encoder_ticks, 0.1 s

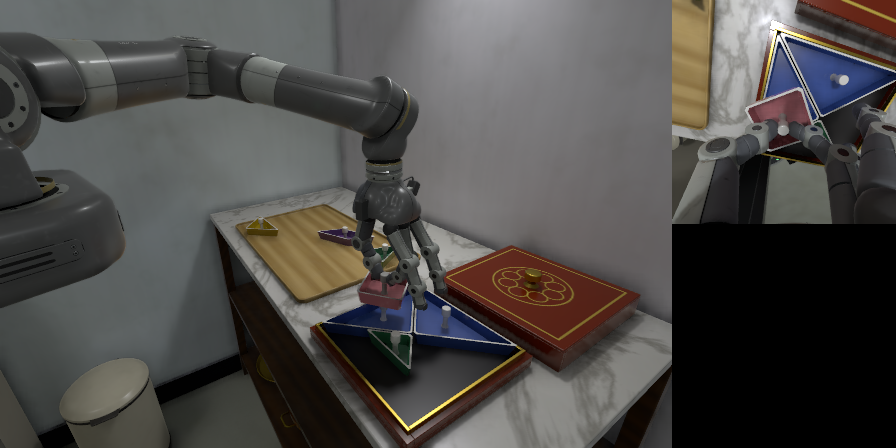R joints -35 83 -79 113 61 91 -13, 520 -185 921, 0 -2 -100, -2 -100 2, 10, tips 0 -19 176, 30 95 177, 0 15 178, -30 94 176. Torso joints 861. Camera 86 -511 1241, 64 67 -38, 70 -71 -5
1652,2998,1149,3336,2742,3080,1899,10,0,-19,176,30,95,177,0,15,178,-30,94,176,861

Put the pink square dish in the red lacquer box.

1731,2990,1156,3317,2740,3068,1807,0,0,-10,172,30,94,177,0,0,172,-30,94,176,861
